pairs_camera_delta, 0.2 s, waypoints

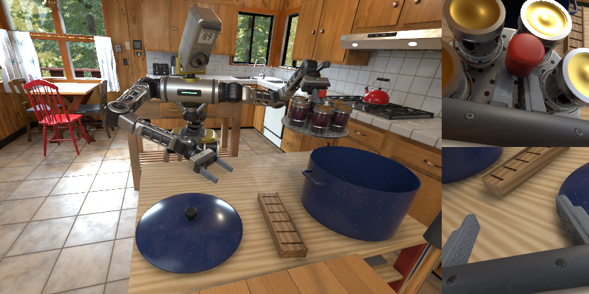R 6 99 793, 78 50 -38, -57 31 -76, 88. L 415 -188 899, 4 88 -47, -99 -1 -12, 8. Base. Camera 482, 5 -91 -41

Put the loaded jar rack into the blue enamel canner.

R: position x=-2 y=-1 z=+0 rotation rx=-0.1 ry=+0.1 rz=-0.1 | L: position x=+3 y=-9 z=-26 rotation rx=-1.6 ry=+0.0 rz=-0.6 grip=-7 | base forward=+0 left=+0 turn_left=+0.0
